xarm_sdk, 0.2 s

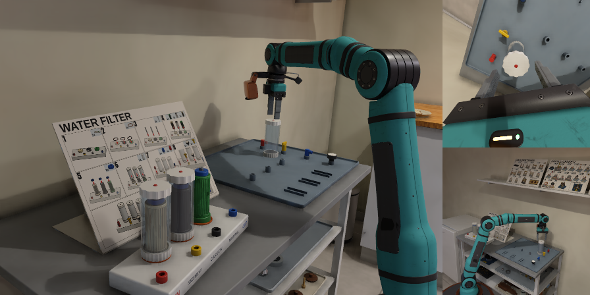R 671 -421 175, 0 0 -100, -71 71 0, 75. Camera 10 891 461, 54 -79 -28, -82 -57 4
arm.set_servo_cartesian([670.6, -421.0, 174.8, -180.0, 0.1, -135.1])
arm.set_gripper_position(581)

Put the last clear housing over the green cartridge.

arm.set_servo_cartesian([670.6, -421.1, 172.9, -180.1, 0.2, -135.1])
